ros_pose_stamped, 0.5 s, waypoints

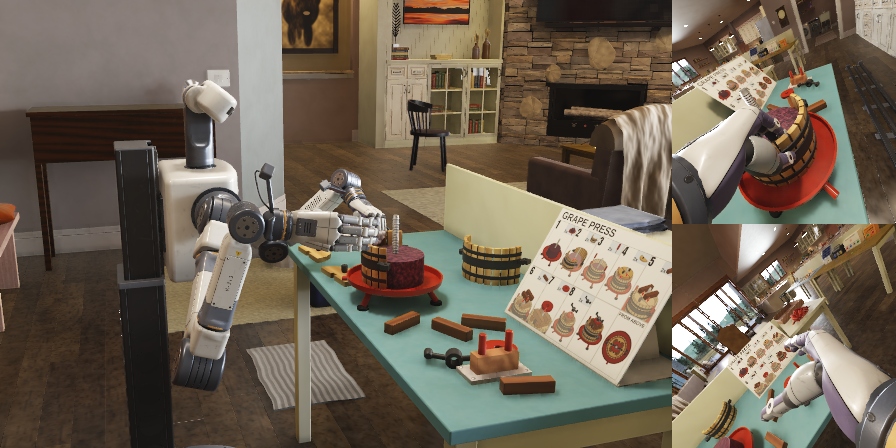R 294 -469 354, 82 53 -21, 55 -83 4, 96, tips 15 -12 123, 21 106 124, 4 106 125, -13 107 122, -28 104 102. L 511 31 152, -12 -36 -92, -43 86 -28, 7, tips 16 -34 125, 21 -59 125, 4 -53 125, -12 -49 120, -27 -56 109. Base. Camera -156 -1794 714, 29 92 -25, 95 -30 0
right_pose: {position: {x: 0.2937, y: -0.4689, z: 0.3540}, orientation: {x: -0.741, y: -0.235, z: -0.607, w: 0.165}}
right_gripper: {position: 0.0960}
right_thumb: {thumb_x: 0.0149, thumb_y: -0.0120, thumb_z: 0.1231}
right_index: {index_x: 0.0211, index_y: 0.1056, index_z: 0.1242}
right_middle: {middle_x: 0.0039, middle_y: 0.1063, middle_z: 0.1253}
right_ring: {ring_x: -0.0126, ring_y: 0.1067, ring_z: 0.1216}
right_little: {little_x: -0.0282, little_y: 0.1043, little_z: 0.1022}
left_pose: {position: {x: 0.5111, y: 0.0315, z: 0.1523}, orientation: {x: 0.205, y: -0.959, z: 0.168, w: 0.096}}
left_gripper: {position: 0.0069}
left_thumb: {thumb_x: 0.0161, thumb_y: -0.0339, thumb_z: 0.1248}
left_index: {index_x: 0.0206, index_y: -0.0586, index_z: 0.1252}
left_middle: {middle_x: 0.0042, middle_y: -0.0528, middle_z: 0.1246}
left_ring: {ring_x: -0.0121, ring_y: -0.0492, ring_z: 0.1203}
left_little: {little_x: -0.0274, little_y: -0.0559, little_z: 0.1092}
base: {forward: 0.0000, left: 0.0000, turn_left: 0.000}

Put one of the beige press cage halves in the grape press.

right_pose: {position: {x: 0.2942, y: -0.4696, z: 0.3535}, orientation: {x: -0.741, y: -0.235, z: -0.607, w: 0.165}}
left_pose: {position: {x: 0.5106, y: 0.0295, z: 0.1502}, orientation: {x: 0.202, y: -0.959, z: 0.169, w: 0.100}}
left_gripper: {position: 0.0377}
left_thumb: {thumb_x: 0.0150, thumb_y: -0.0198, thumb_z: 0.1239}
left_index: {index_x: 0.0206, index_y: -0.0722, index_z: 0.1248}
left_middle: {middle_x: 0.0042, middle_y: -0.0713, middle_z: 0.1249}
left_ring: {ring_x: -0.0123, ring_y: -0.0722, ring_z: 0.1211}
left_little: {little_x: -0.0279, little_y: -0.0728, little_z: 0.1093}
